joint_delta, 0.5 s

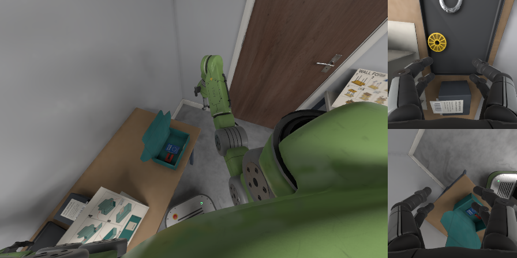R joints 13 -2 73 43 136 130 -59, 581 -299 286, 21 0 -98, -98 0 -21, 80, tips 19 -48 147, 18 48 146, -18 48 146, -18 -48 146. L joints 71 1 50 42 143 114 -65, 234 637 107, 1 -1 -100, 72 70 0, 76, tips 18 46 147, 18 -46 147, -18 -45 147, -18 45 147. Torso joints 835. Base. Camera 96 -27 867, 48 -22 -85, -41 -91 0

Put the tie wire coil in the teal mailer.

R500500500500500500500499t500501500i500499500m500500500r500500500 L605676352393554384452501t500500500i500500500m500499500r500500500 B500500500
